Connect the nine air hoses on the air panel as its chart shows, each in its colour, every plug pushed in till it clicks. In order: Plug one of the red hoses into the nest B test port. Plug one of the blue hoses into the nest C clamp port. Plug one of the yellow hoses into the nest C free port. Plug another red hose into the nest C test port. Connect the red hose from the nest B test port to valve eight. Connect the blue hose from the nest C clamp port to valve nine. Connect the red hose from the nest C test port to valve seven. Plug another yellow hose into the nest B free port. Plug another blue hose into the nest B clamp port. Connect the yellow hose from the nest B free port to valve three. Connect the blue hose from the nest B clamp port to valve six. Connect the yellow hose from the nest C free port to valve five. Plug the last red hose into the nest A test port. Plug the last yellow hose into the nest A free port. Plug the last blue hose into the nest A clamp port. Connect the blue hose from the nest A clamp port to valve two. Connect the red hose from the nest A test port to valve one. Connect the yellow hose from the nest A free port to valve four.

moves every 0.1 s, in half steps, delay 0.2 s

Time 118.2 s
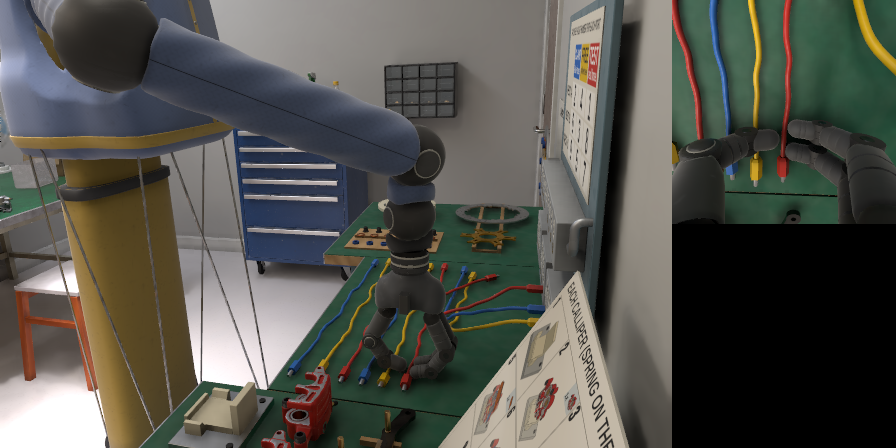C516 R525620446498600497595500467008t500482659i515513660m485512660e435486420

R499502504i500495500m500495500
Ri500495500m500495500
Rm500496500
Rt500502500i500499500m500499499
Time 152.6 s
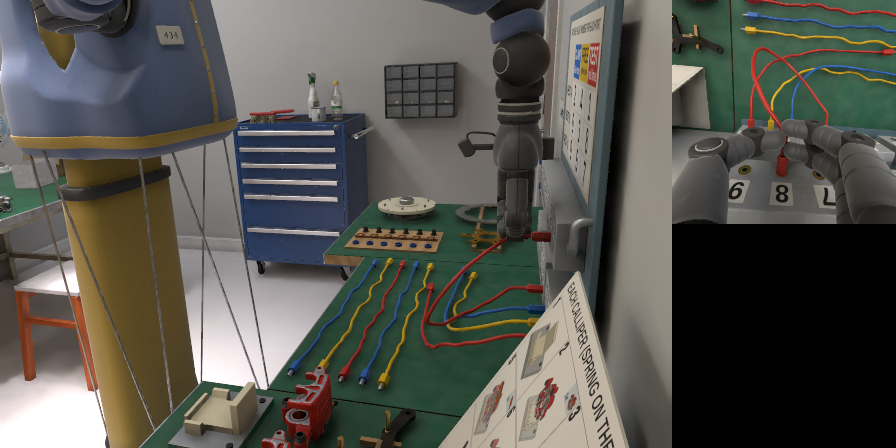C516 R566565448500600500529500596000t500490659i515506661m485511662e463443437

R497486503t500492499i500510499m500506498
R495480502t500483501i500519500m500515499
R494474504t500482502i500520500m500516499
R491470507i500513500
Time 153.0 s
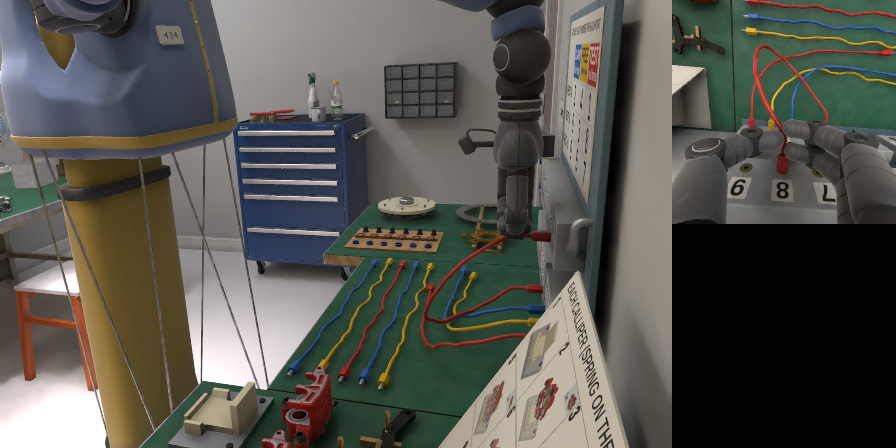C516 R566562447500600500530500596011t500482658i515515660m485516660e462442437

R484458515500494500500t500495500i500506500
R479452529500484500500m500502500
R485474565500466500500t500500499
R494508598499450502500e527490525
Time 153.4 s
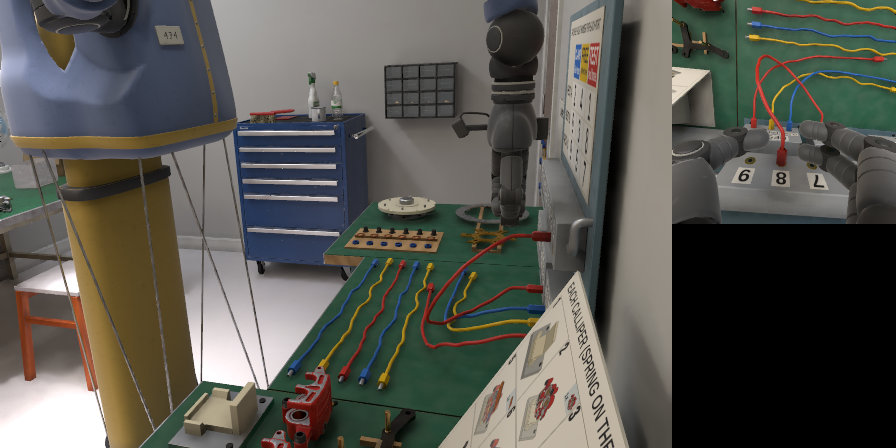C516 R563555450501600500524500597034t500471659i515527660m485527660e459437435

R504536612499446502500
R508550612500450500500
R507560609502452501500
R506560606502452501500e552530544
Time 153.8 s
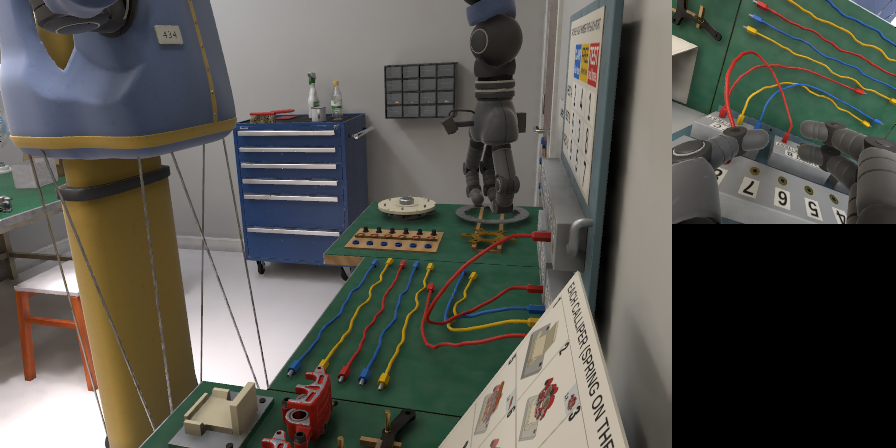C516 R563561472500600499487501599034t500471659i515527660m485528660e466437441

R506560606500454500500e552526549
R507560605501456498500e552528551
R508562605501454498500e551534553
R508564605500454500500
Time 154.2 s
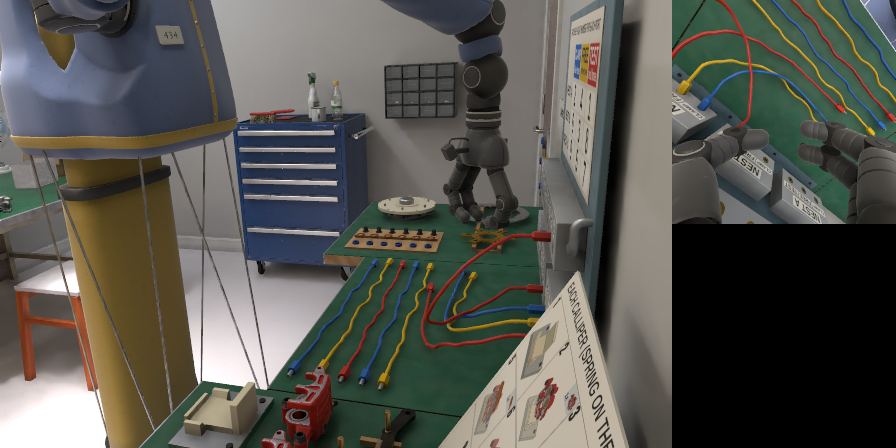C516 R565575494500600500454500589034t500471659i515528660m485528660e477442451

R507564605500454500500
R508562605501454498500
R507562603501456498500
R507562603501456498500e548538573
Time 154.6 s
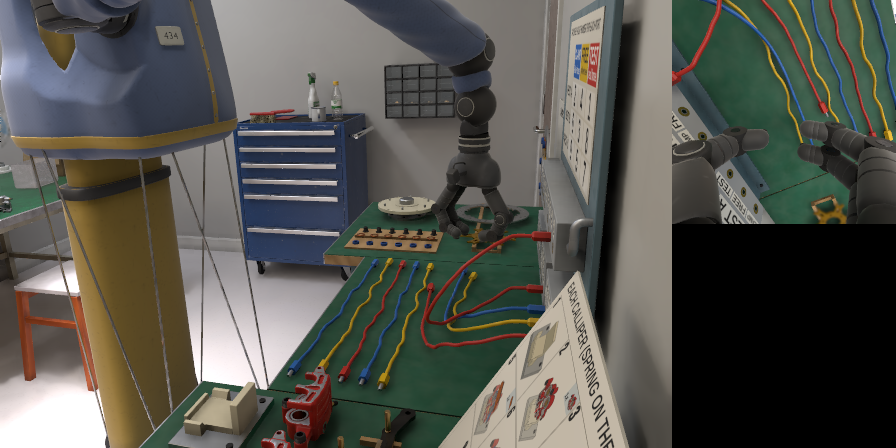C516 R567589516499600500427500568034t500471659i515528660m485528660e488450464

R506560600501456498500e545534574
R507554592501460498500e540534572
R503542567500472500500
R502522541501482498500
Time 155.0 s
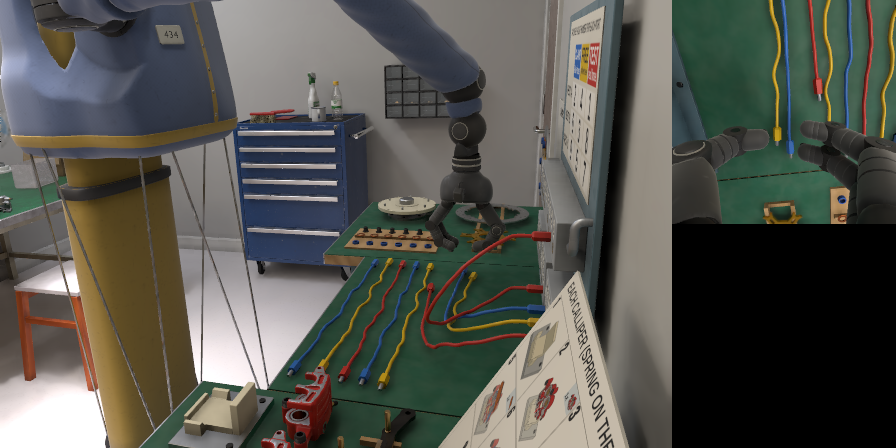C516 R568603537500600500409500541034t500471659i515528660m485528660e497456480

R501506520501492498500
hold
R499498504
hold
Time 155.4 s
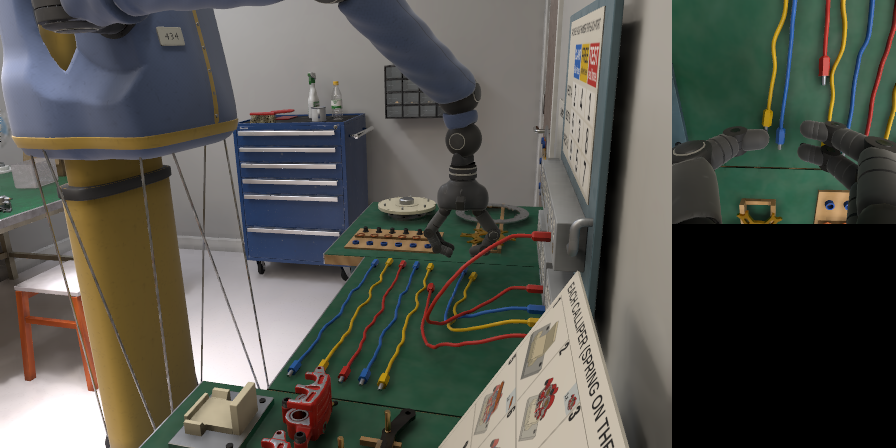C516 R569606542500600500406500534034t500471659i515528660m485528660e499459485

hold
R497504497501500498500t500505500i500492500m500492500
R495510490499502496500i500490500m500490500
R492518482499506491500i500495500m500495500
R489524479498508489500t500503500i500496500m500496500
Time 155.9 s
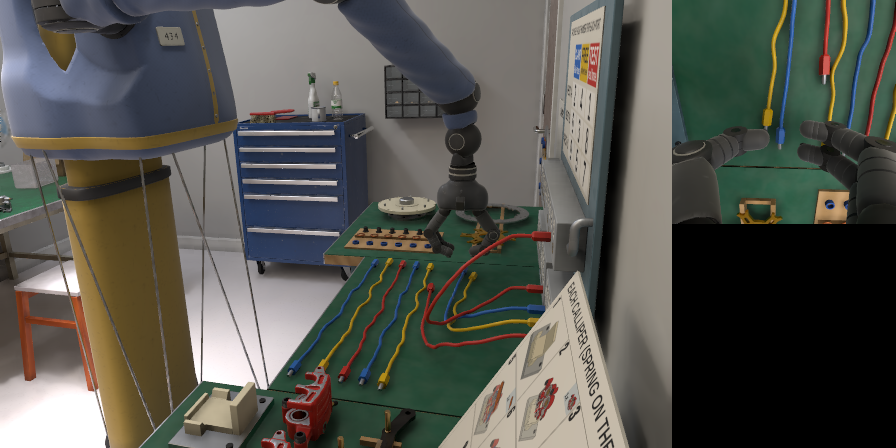C516 R569607541501600500406501534028t500474659i515524660m485524660e498459483

R488528474498508489500
R491528478500506489500t500503500
R493530485499506491500t500504500e482542472
R495530490498504493500t500502498i500497499m500497499e482556474
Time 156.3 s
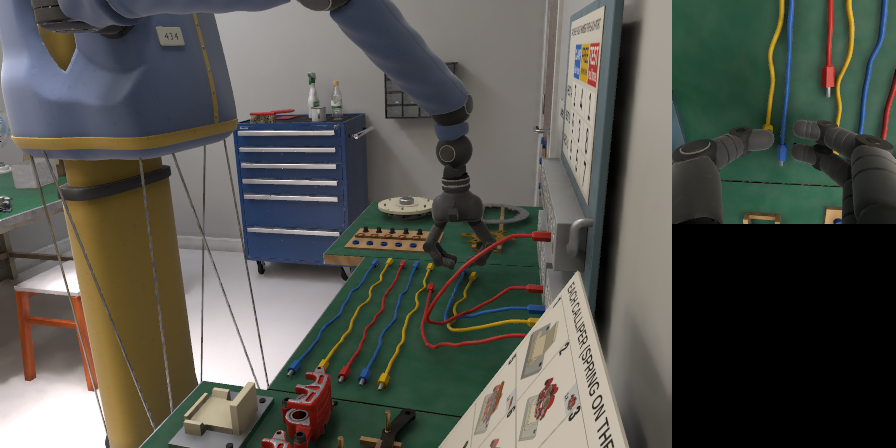C516 R567613536508600499408508539019t500477659i515518660m485518660e495463477

R496524494499502496500t500502500i500499500m500499500
R498516499t500502499i500497499m500497499
R503504510t500501501i500501501m500501501
R504500518500498500500
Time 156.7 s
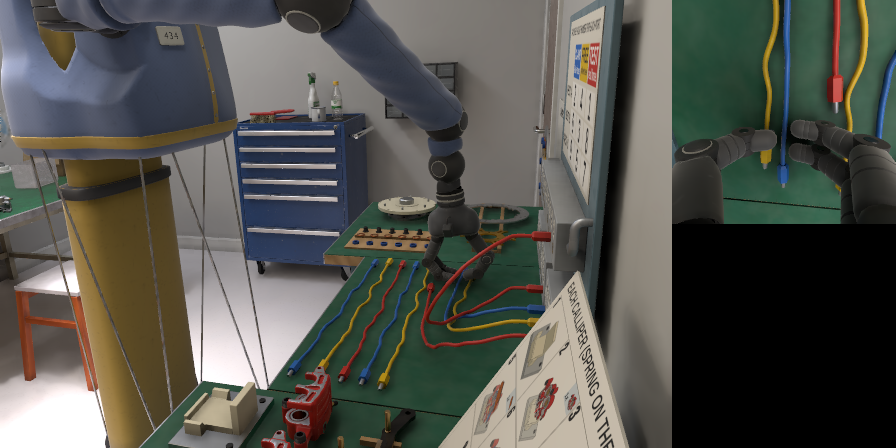C516 R566619534512599498410512541014t500481658i515517660m485517660e493471473

R506498524500496500500
R509500522i500501500m500501500
R506502517500498500500
R503502510
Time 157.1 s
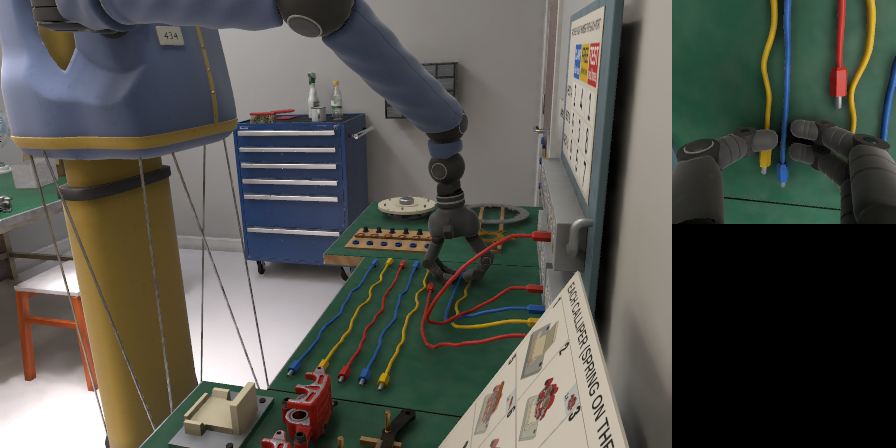C516 R568619537513599499409512539013t500481658i515517660m485517660e494472476

R500502506
hold
Rt500499501
hold
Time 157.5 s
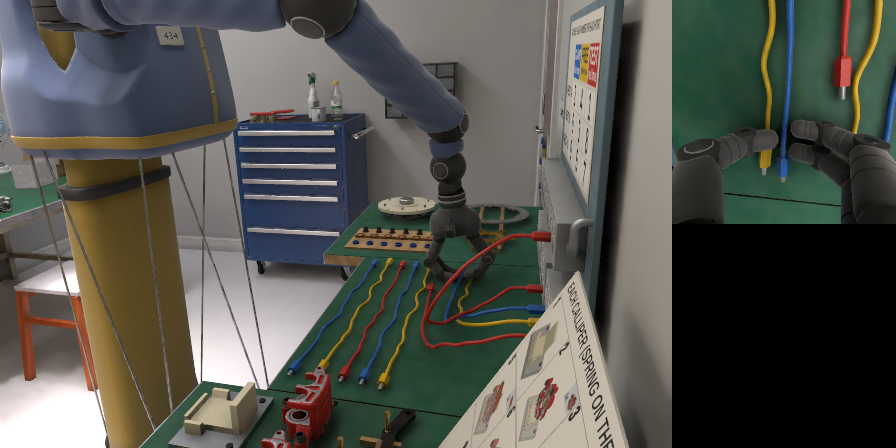C516 R568619538513599499409512539013t500481658i515517659m485518660e494472476

Rt500504501i500497501m500496500
R499502504i500496501m500495500
R499504504t500505500i500496500m500495500
Rt500505500i500495500m500495500
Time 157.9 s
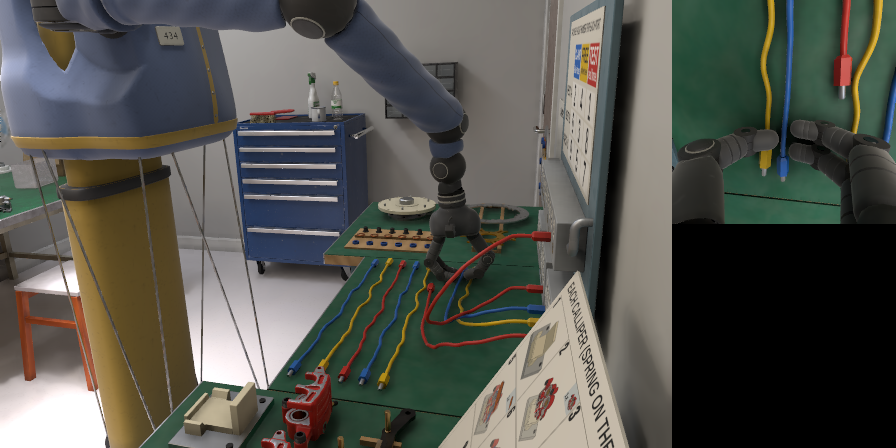C516 R568619538513599499409512539009t500483659i515515660m485515660e495472476

Rt500499500i500495501m500495500
Ri500496501m500495500
Ri500495500m500494499
Ri500495500m500494499
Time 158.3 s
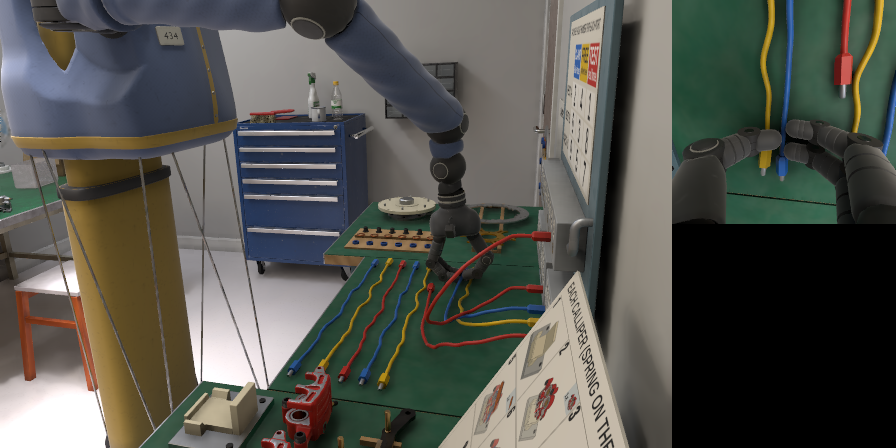C516 R568620539513599499409512539003t500484659i515510660m485509661e495472477

Ri500495500m500494499
hold
Rt500502499i500498500m500499499
Rt500504498i500499499m500498498
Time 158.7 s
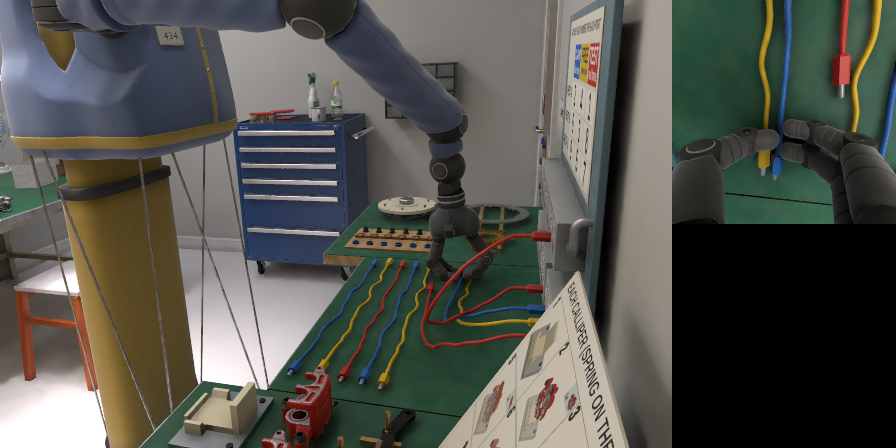C516 R568620539513599499409512539001t500483659i515507660m485505661e495472477

R502502501t500506497i500497498m500496497
R502498501499500502500t500507497i500496498m500495497
R499492502
R499482502500500506500
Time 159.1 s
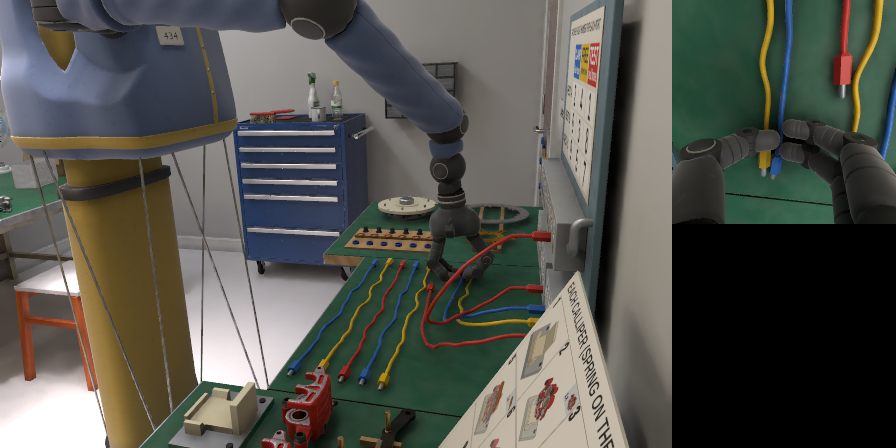C516 R568620538512599499409512539000t500484658i515507659m485505660e495472477

R500470500501500509500
R501462503502500511500
R499460502502500513500
R501464503502500511500
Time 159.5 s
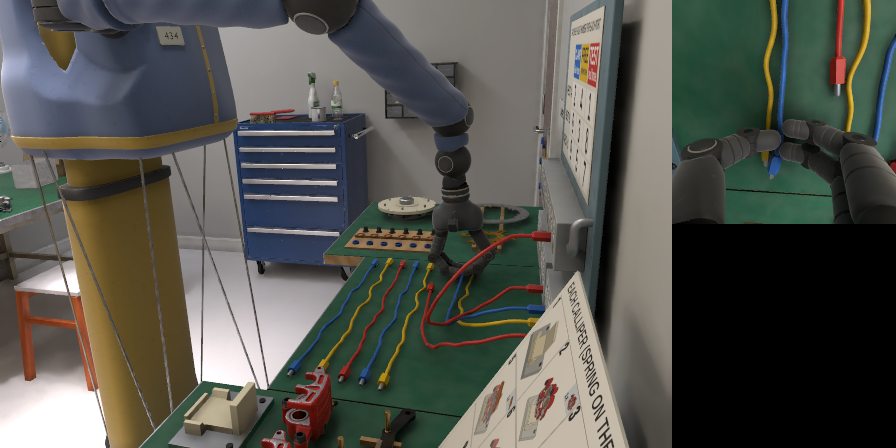C516 R568615538507600499408506539000t500485658i515507660m485505660e496469478

R502474501501500509500
R499486502
hold
hold
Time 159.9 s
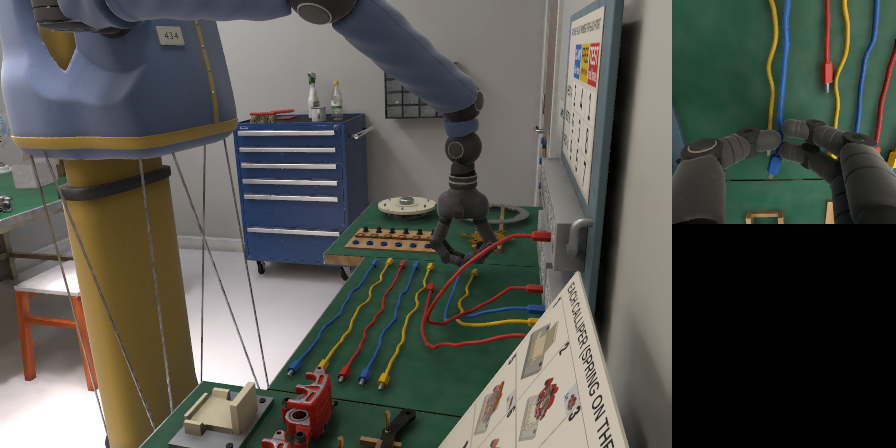C516 R568609538500600501408500539000t500485658i515507660m485505660e496466479

hold
R488490493500504500500
R471480481500510500500e487486472
R447466464501516498500
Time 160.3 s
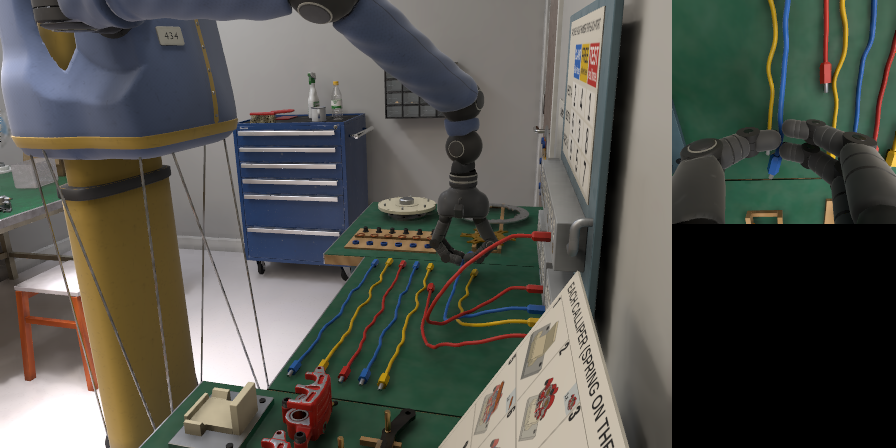C516 R568609538500600500408500540000t500485658i515507660m485505660e496466478

R427454450501524498500
R416448439503530499500
R415442435504530499500
R419442430504532499500e420466403
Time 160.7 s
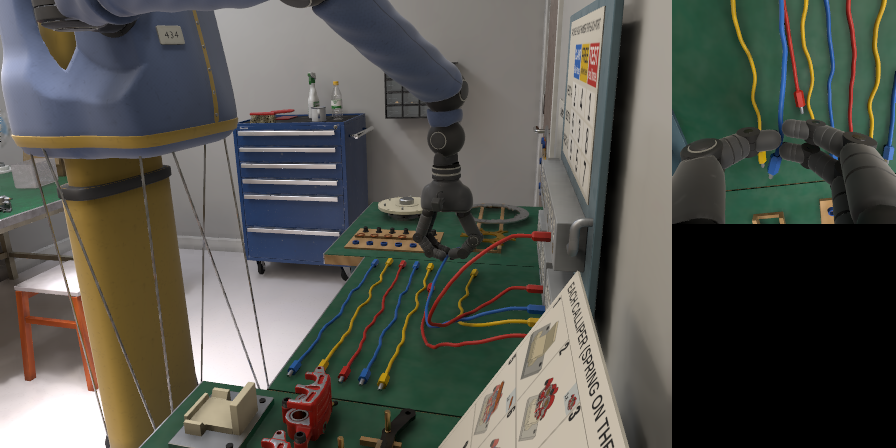C516 R554600527502600501416501555000t500485658i515507660m485505660e485459461

R424440428503532499500
R433438422502534501500
R439438416504534501500
R452436410504536499500e403470422
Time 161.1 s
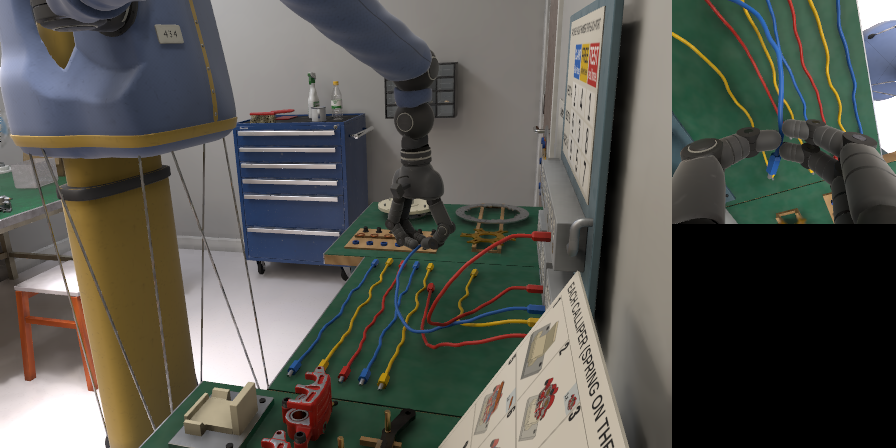C516 R538588511505600503432501573000t500485658i515507660m485505660e468452440

R463434403504536499500e409468435
R479436401504536501500e414472443
R493436397504534501500e420474452
R506442396504534499500e429478461
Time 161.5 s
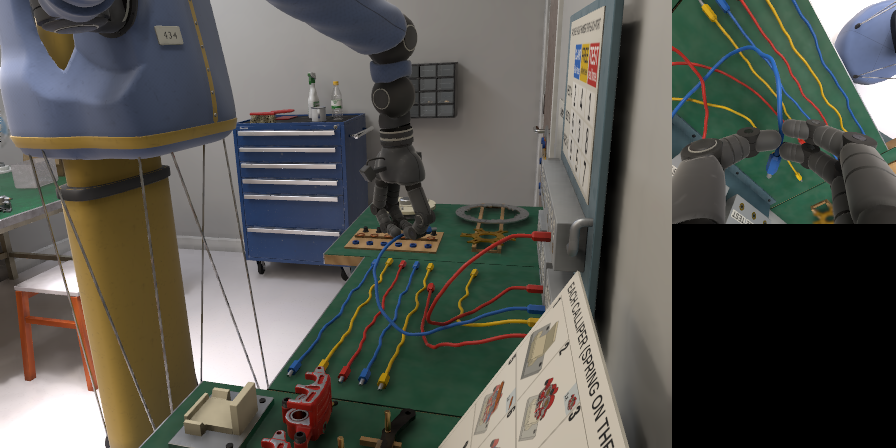C516 R530574490507600505454499589000t500485658i515507660m485505660e447445425

R519442396504534499500
R529448398504532501500
R540456397504532501500
R552468400504532499500
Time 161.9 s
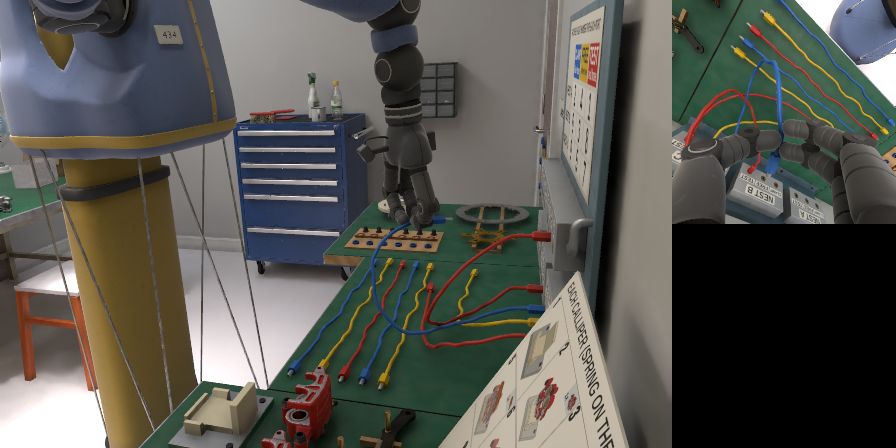C516 R533563468509599507477495597000t500485658i515507660m485505660e435440418

R559484402504532499500e508508503
R566506413503532499500e529514513
R568522431503530499500
R552528455501522498500
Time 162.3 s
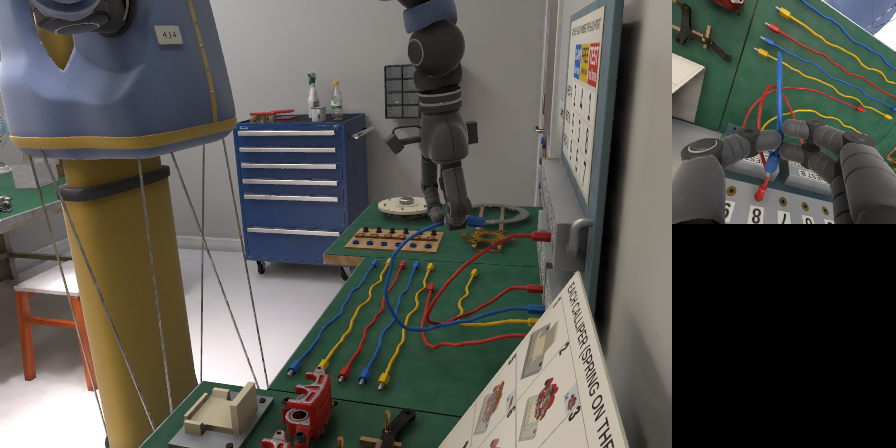C516 R546560447510599509501491600000t500485658i515507660m485505660e436441419

R534520476499514497500
R523510489499508497500
R520502497
R515500501
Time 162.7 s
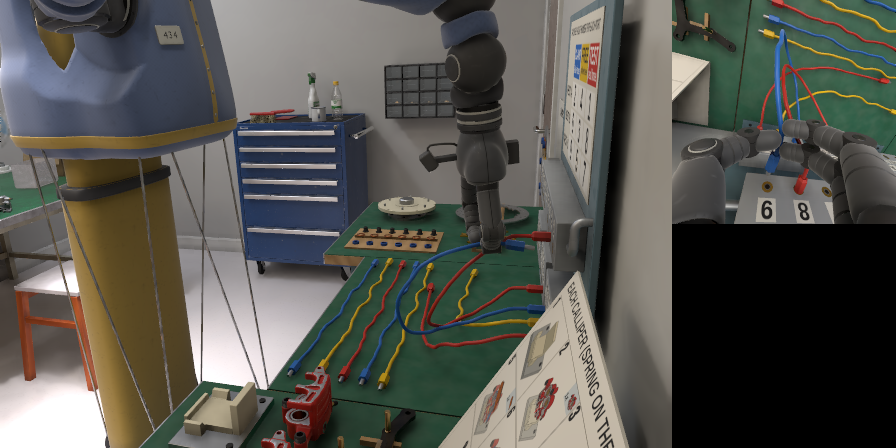C516 R555565439511599509513489599000t500485658i515507660m485505660e441446421

hold
hold
hold
hold
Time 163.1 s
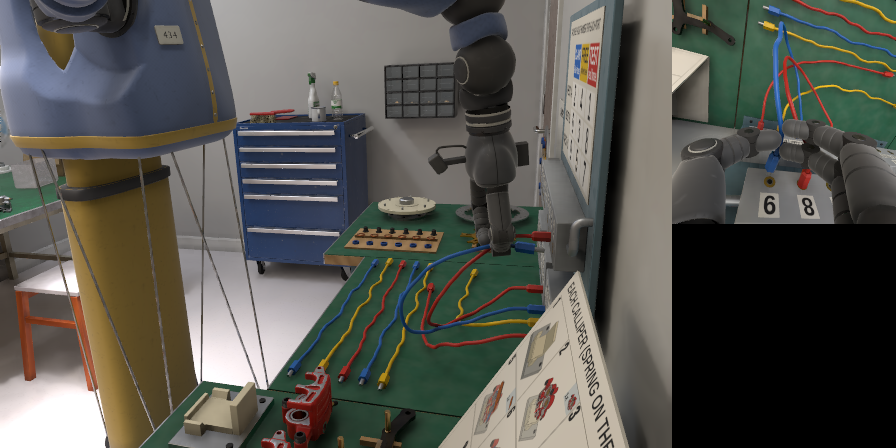C516 R557565439512599509513490599000t500485658i515507660m485505660e443446422

hold
hold
hold
R499498502498494495500
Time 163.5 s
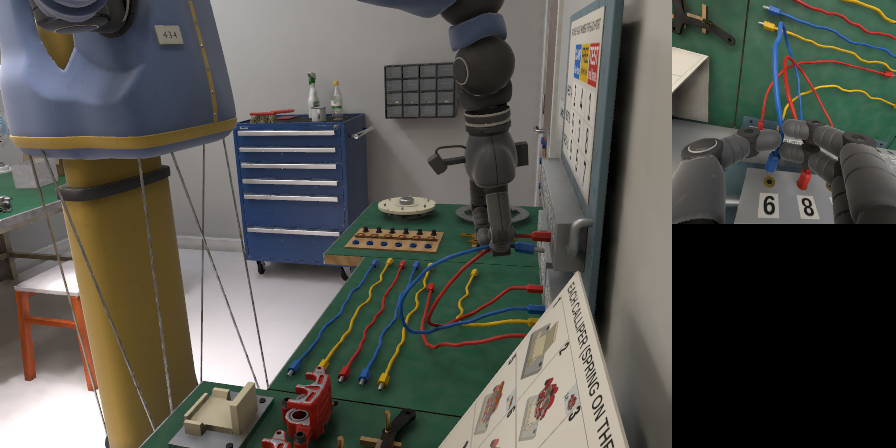C516 R557565439512599509513490599000t500485658i515507660m485505660e443446422

R502500501495490490500
R501500498495488490500
R502498501495488490500
R506498502496492492500
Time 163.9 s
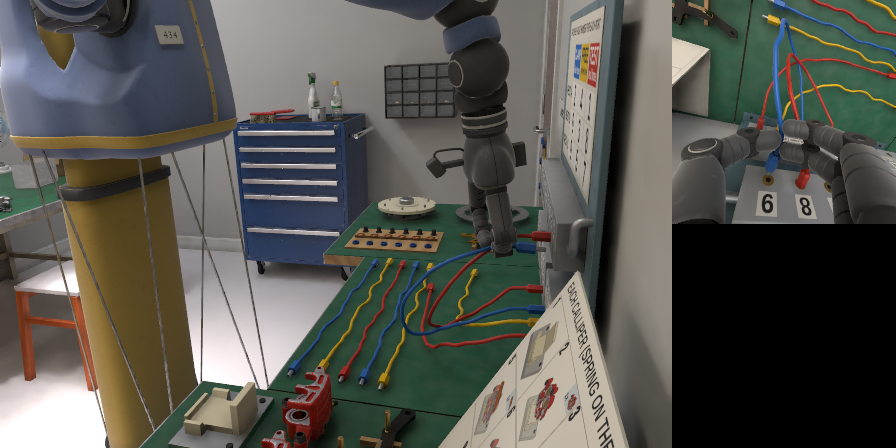C516 R558566438517598507507492599000t500485658i515507660m485505660e440447420

R508496501
R508496501
R506496500
R506498500
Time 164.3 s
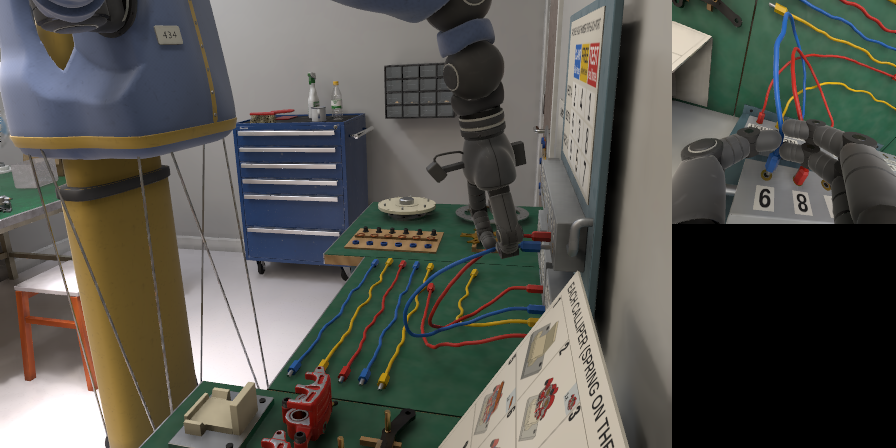C516 R559566438520598506503493600000t500485658i515507660m485505660e439447420

R504496499
hold
R501496504
hold
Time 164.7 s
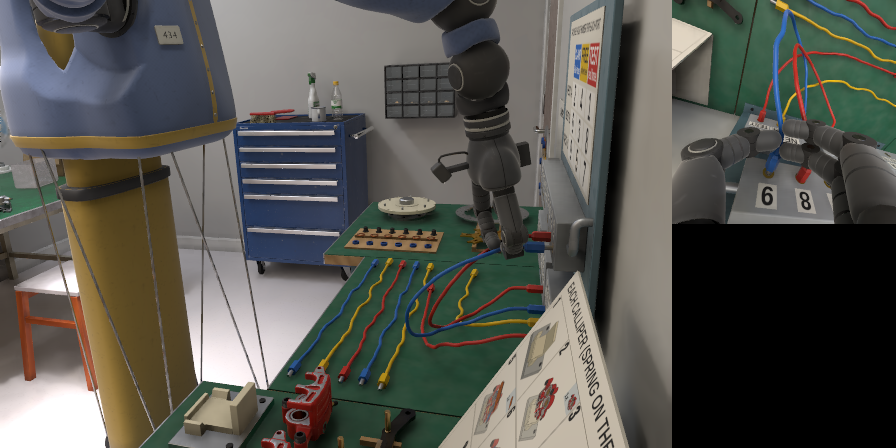C516 R560566437520598506503493600000t500485658i515507660m485505660e440447420

hold
Rm500495498
R501496503
R508498501
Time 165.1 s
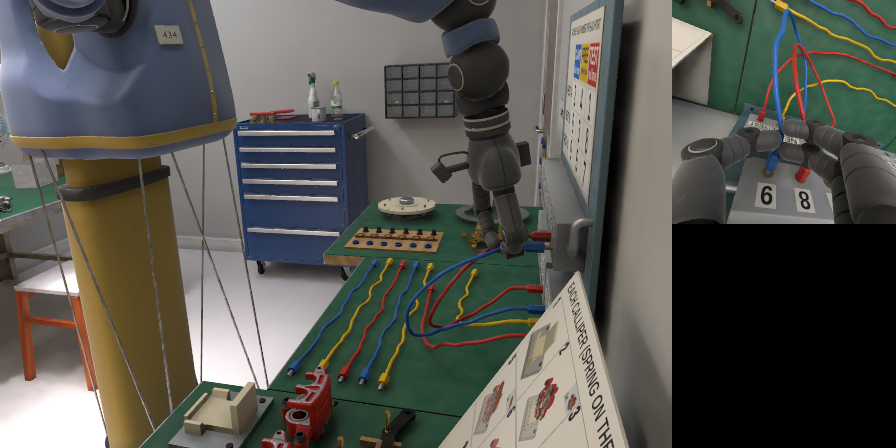C516 R560566437520598506503493600000t500485658i515507660m485505660e440447420

R515498499
R520498497
R523498496i500495498e523504513
R522498497e526500516
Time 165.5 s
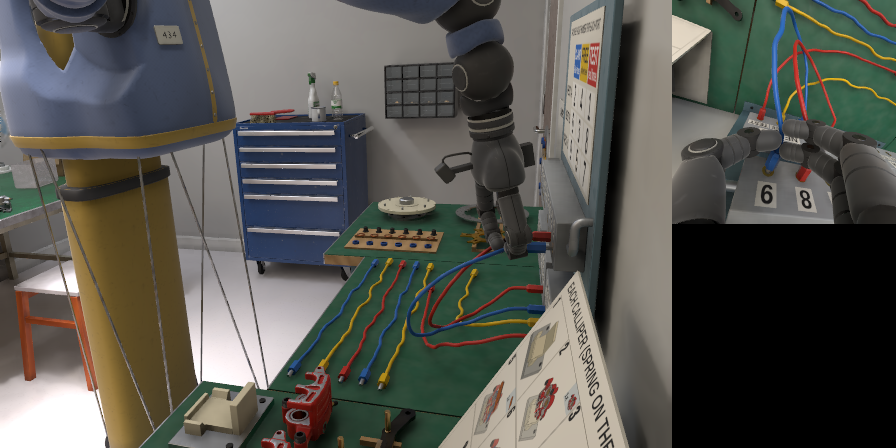C516 R563566437520598506503493600000t500486658i515507660m485505661e443448422

R527496497t500503499i500497499m500496498
R525496496
R521496495
hold
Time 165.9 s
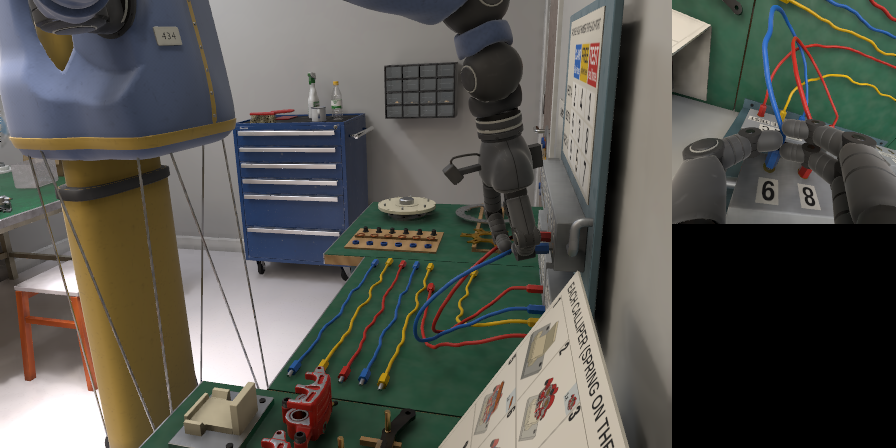C516 R565566437520598506503493600000t500488658i515509662m485506660e445448424

Ri500494496m500495498
Rt500502499i500493496m500494498
R511494498
hold
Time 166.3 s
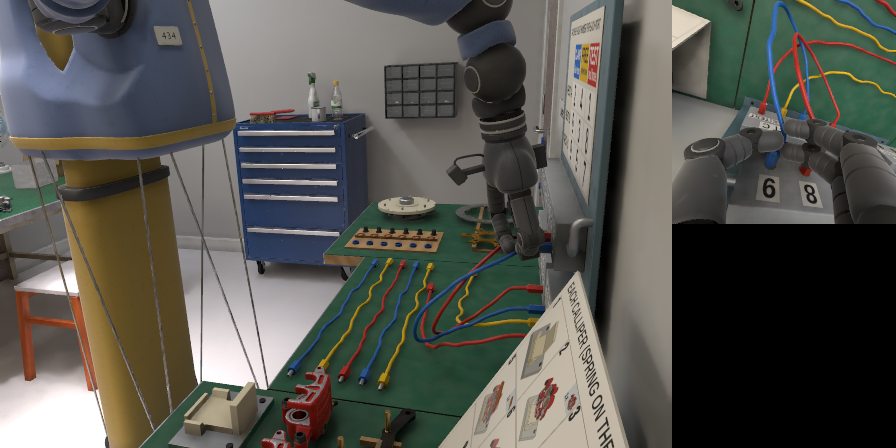C516 R566567437520598506503493600000t500488657i515509662m485506660e446448424

R511494498
R507496498i500494496
R502496501
R499494504
R496494505
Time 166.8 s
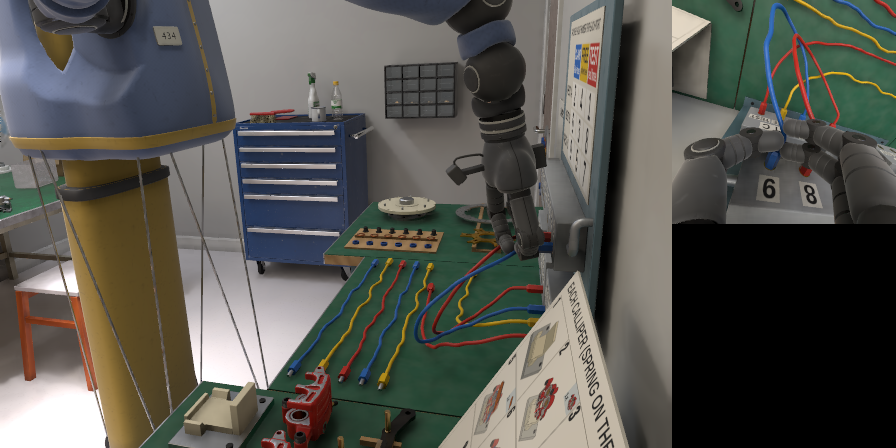C516 R565567436520598506503493600000t500488657i515508662m485506660e445448423

R494496504
R492496505
R492496505
R492496505
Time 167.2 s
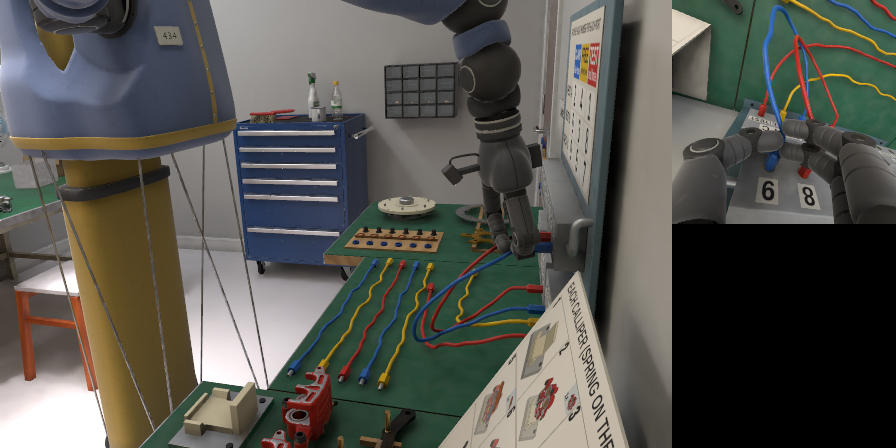C516 R564566437520598506503493600000t500487657i515507661m485505661e443447422

hold
Rt500504499
Rm500494497
hold
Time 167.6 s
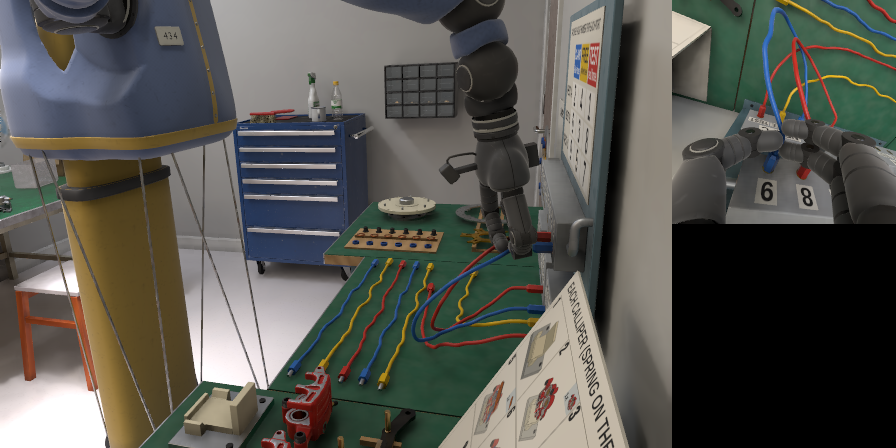C516 R563566437520598506503493600000t500487658i515506661m485505662e443447422

Rm500495496
R497498503t500499500i500502499m500501498
R499494502t500490501i500513500m500514499
R497490503t500485502i500520500m500521499
R495484502t500485501i500518500m500519500
R490476503t500492500
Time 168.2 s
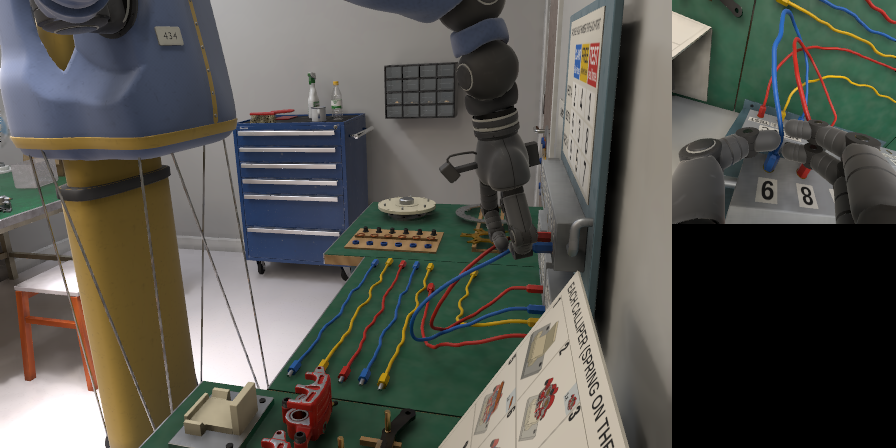C516 R563565437520598506503493600016t500478659i515517660m485516660e442447422

R484468503t500497500
R473456509498496499500
R465450526497488501500
R464464564492470504500e501466504
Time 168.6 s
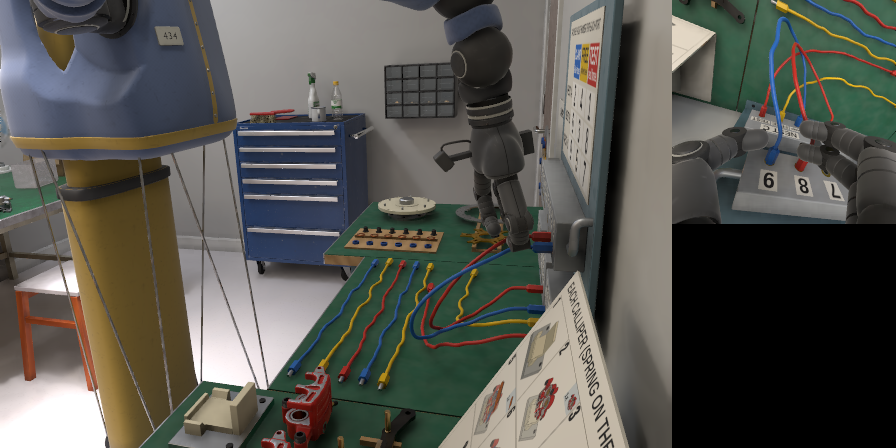C516 R560559438520598506502493600035t500470659i515527660m485527660e438443420

R467486601489452507500e524468517
R473512622489446507500e542482526
R477528621489450507500
R482546615492452505500
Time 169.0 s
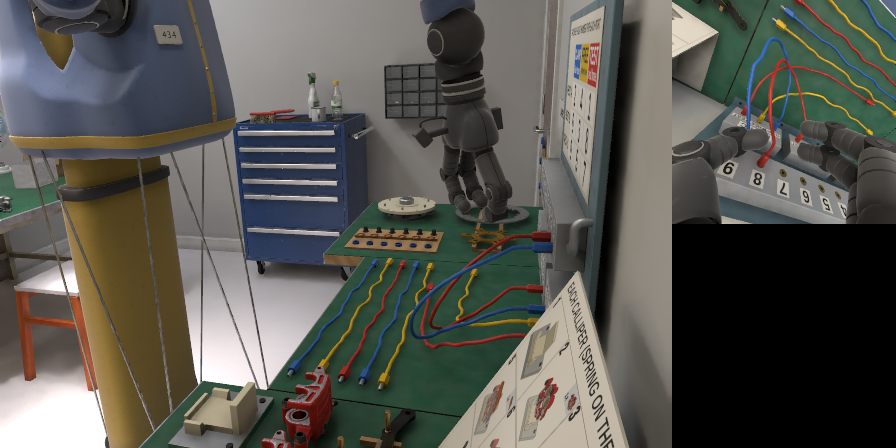C516 R553556455516599505472500596035t500470659i515528660m485527660e440437422

R484562607494452506500
R485574599494454506500
R488580596494454506500e569530544
R490586592494454506500
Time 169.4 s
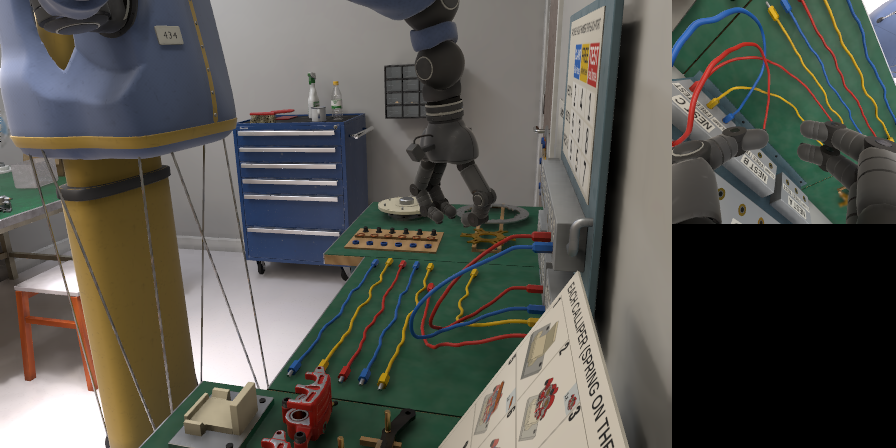C516 R549569478510599503441504580035t500470659i515528660m485527660e452440429

R490584592496454505500
R489586590496454505500
R490584586496456505500e565544556
R491584584496458505500e567542563
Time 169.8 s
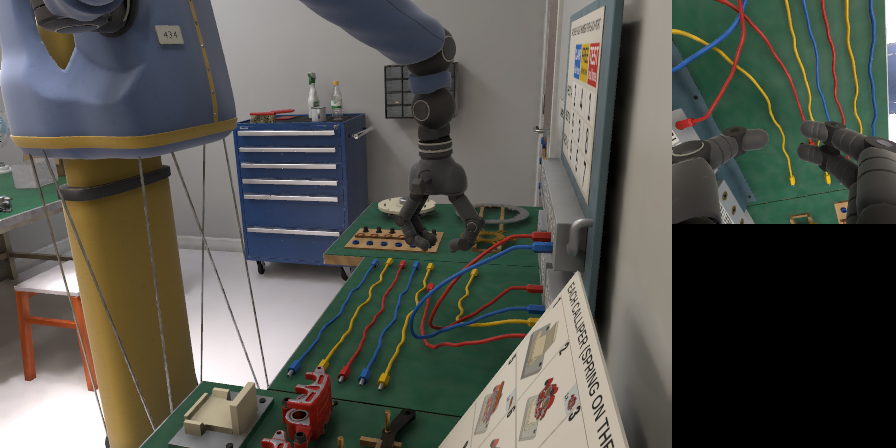C516 R547588497505600502417503555035t500470659i515528660m485527660e467448440

R491576578498460506500
R492556557499470504500
R496530535499482502500
R496512518
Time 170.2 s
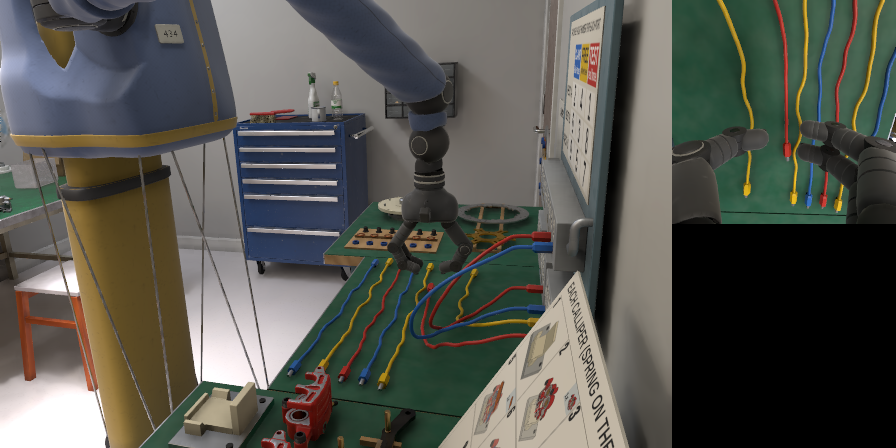C516 R545605512500600500405500530035t500470659i515528660m485527660e479456452

R497502508500498500500
R499498504
hold
hold
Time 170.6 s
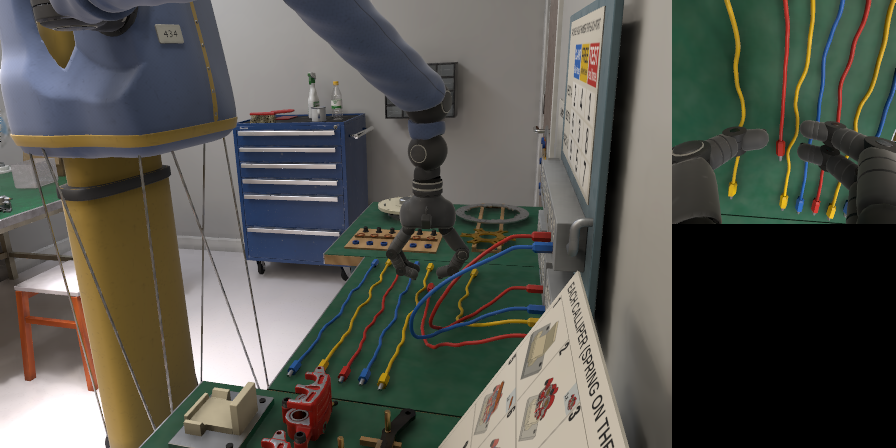C516 R545607514500600500404500526035t500470659i515528660m485527660e480457454

hold
R501508503502500501500t500507500i500496500m500495500
R502520505503502503500t500508500i500490500
R506534506504502506500i500495500m500495499
